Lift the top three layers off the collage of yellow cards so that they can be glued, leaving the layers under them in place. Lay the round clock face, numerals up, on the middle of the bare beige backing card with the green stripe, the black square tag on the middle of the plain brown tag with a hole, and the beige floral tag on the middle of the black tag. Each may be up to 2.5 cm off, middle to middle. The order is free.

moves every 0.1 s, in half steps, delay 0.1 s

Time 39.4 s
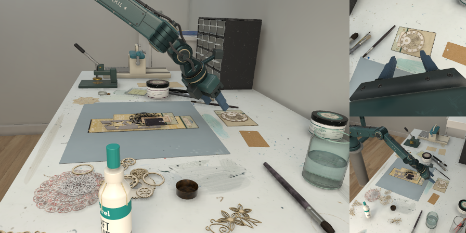C521 R535564445553573542562500422063

R450498481500464500500
R448500483499464502500
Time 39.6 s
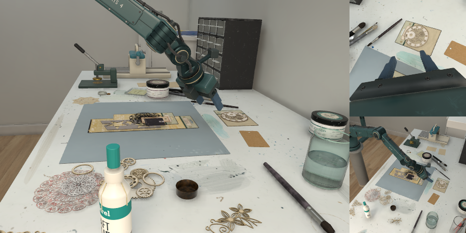C521 R530563443547573549572500431063

R450502481499464502500
R450502481499464502500
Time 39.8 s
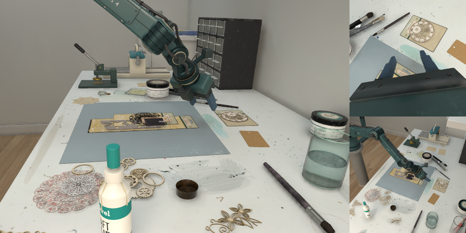C521 R524563441540574555581500441063

R448502483499464502500
R448504483499464502500
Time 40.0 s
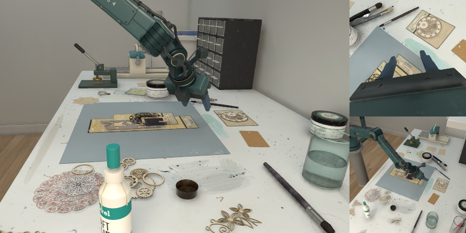C521 R519563439532574559588500452063

R448506480499464502500
R450506481499464502500
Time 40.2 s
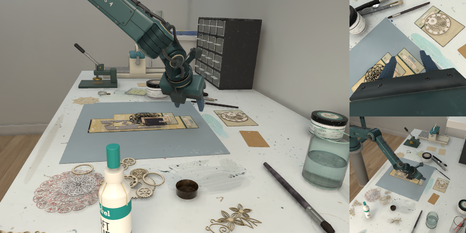C521 R513564437524575562593500464063

R448506483499464502500
R448506483500464500500
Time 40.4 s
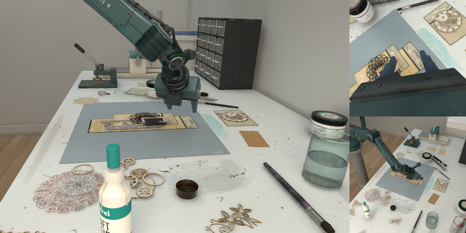C521 R508564435515575565597500477063

R450508481500464500500
R452510480499464502500
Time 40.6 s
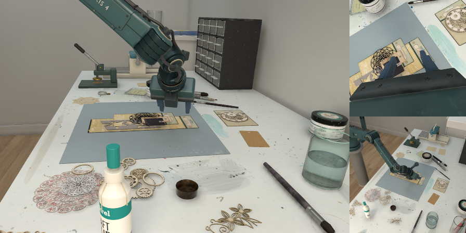C521 R502565433506575566600500490063

R453512483499466502500
R461514486499472502500
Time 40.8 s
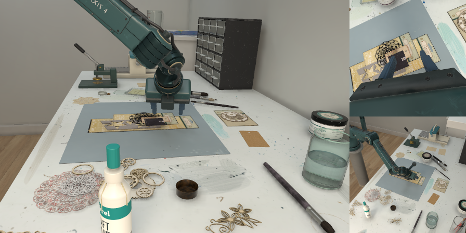C521 R497566431497575566600500504063

R469514488500480500500
R480512493500486500500
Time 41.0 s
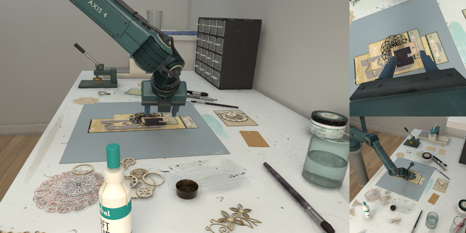C521 R493567429490575565599501514063

R488512496499492502500
hold
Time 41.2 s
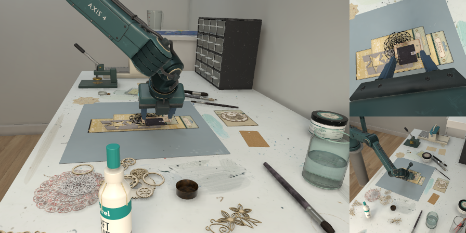C521 R490569428487575564598500520063

R498502499
hold
